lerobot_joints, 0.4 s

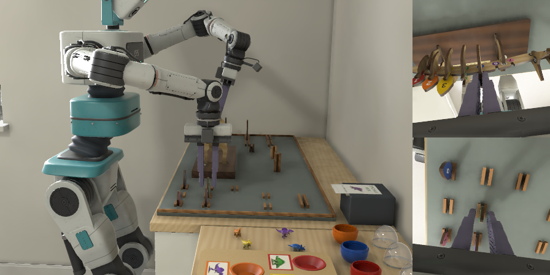R joints 91 60 -105 108 -94 76 -46, 433 -295 55, 0 0 -100, 100 7 0, 24. L joints 114 14 -114 83 -50 84 63, 419 44 193, -27 -1 -96, 7 -100 -1, 6. Torso joints 360. Base. Camera 612 -1636 466, -13 97 -20, 99 14 1
{"right_j1.pos": 91.5, "right_j2.pos": 59.7, "right_j3.pos": -105.1, "right_j4.pos": 107.6, "right_j5.pos": -93.6, "right_j6.pos": 76.5, "right_j7.pos": -45.8, "right_grip.pos": 19, "left_j1.pos": 114.3, "left_j2.pos": 13.6, "left_j3.pos": -114.1, "left_j4.pos": 83.2, "left_j5.pos": -49.6, "left_j6.pos": 83.7, "left_j7.pos": 63.2, "left_grip.pos": 4, "t1.pos": 360.4, "forward.pos": 0.0, "left.pos": 0.0, "turn_left.pos": 0.0}

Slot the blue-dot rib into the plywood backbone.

{"right_j1.pos": 91.2, "right_j2.pos": 59.5, "right_j3.pos": -105.2, "right_j4.pos": 107.4, "right_j5.pos": -93.8, "right_j6.pos": 76.1, "right_j7.pos": -45.8, "right_grip.pos": 19, "left_j1.pos": 113.5, "left_j2.pos": 13.6, "left_j3.pos": -114.5, "left_j4.pos": 83.8, "left_j5.pos": -50.4, "left_j6.pos": 82.6, "left_j7.pos": 63.4, "left_grip.pos": 0, "t1.pos": 360.1, "forward.pos": 0.0, "left.pos": 0.0, "turn_left.pos": 0.0}
